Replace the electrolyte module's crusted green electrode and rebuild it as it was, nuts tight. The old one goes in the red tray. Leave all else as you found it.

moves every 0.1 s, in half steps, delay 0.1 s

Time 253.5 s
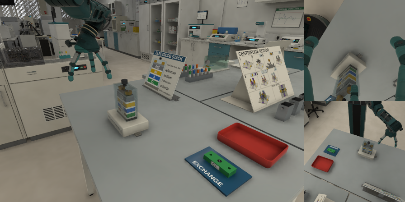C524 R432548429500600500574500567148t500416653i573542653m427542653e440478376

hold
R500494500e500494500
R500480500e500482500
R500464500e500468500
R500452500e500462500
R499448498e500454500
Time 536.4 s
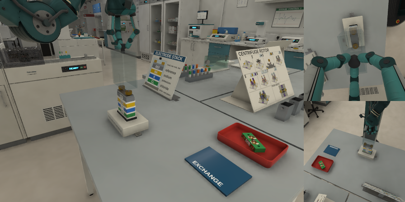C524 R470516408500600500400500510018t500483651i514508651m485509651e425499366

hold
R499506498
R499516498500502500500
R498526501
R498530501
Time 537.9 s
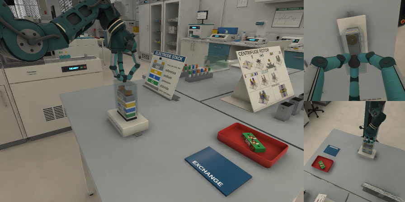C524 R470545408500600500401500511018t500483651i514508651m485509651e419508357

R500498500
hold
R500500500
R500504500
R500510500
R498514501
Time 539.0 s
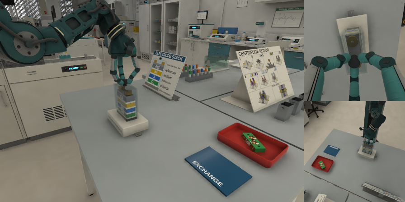C524 R469548408501600501401501511018t500483651i514508651m485509651e418510356

Rt500510495i486493492m514492492
R500500500t500503499i495498498m505497498
R500500500500502500500t500499500i501500500m499500500
Rt500499500
Rt500498500i501501500m499501500
R500498500t500498500i502501500m498501500
R500496500t500494500i506503500m495503500
R500482500500498500500t500489500i511506500m490506500
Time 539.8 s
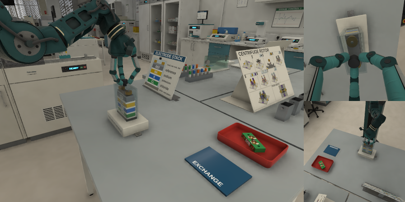C524 R469548408500600500401500512023t500480652i517510652m482510652e418509356

R499466498t500484501i515508501m486508501
R497444495500498500500t500483501i516509501m484509501
R488430487500496500500t500488500
R471436469500492500500
R453452450500488500500
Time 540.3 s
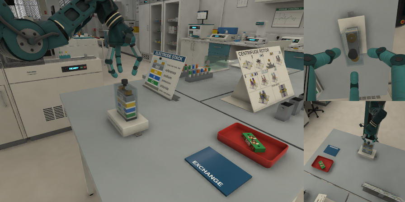C524 R468537407501600501400501510064t500459653i535520653m465520653e419508358

R445468440498484501500
R445478440498484501500
R456486454499488502500
R471492469499492502500
R486498485
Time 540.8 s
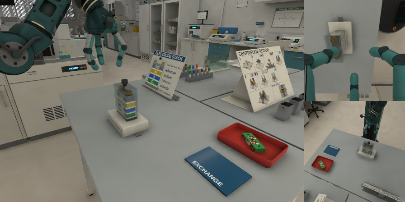C524 R456528393501600501400501498069t500457652i537521653m463522653e413515350

hold
hold
hold
hold
hold
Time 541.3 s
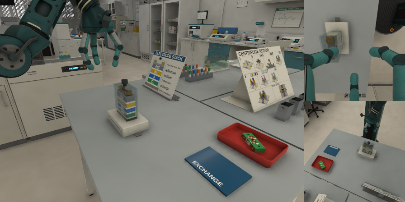C524 R454528392500600500400500496069t500457652i537521653m463522653e412516349

hold
hold
hold
hold
hold
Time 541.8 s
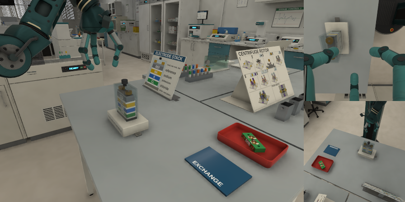C524 R454528392500600500400500496069t500457652i537521653m463522653e412516349

hold
hold
hold
hold
hold
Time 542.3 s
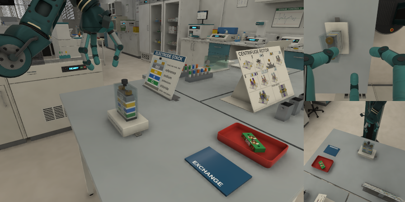C524 R454528392500600500400500496069t500457652i537521653m463522653e412516349

done
